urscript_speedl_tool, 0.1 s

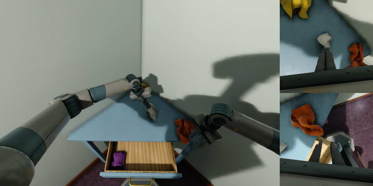R 293 666 239, -8 100 -3, 32 0 -95, 29. L 62 697 486, 40 92 -1, 91 -40 -5, 2. Base. Head 0 49. Camera 1598, 0 75 66, 100 0 0

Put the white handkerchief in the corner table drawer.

speedl(in_tool([0.000, 0.000, 0.000, 0.00, 0.00, 0.00]), a=5) # right
rq_move(198) # right
speedl(in_tool([-0.021, 0.017, -0.014, -0.04, 0.01, -0.04]), a=5) # left
rq_move(255) # left
set_base([0.000, 0.000, 0.00])
set_head([0.00, 0.00])
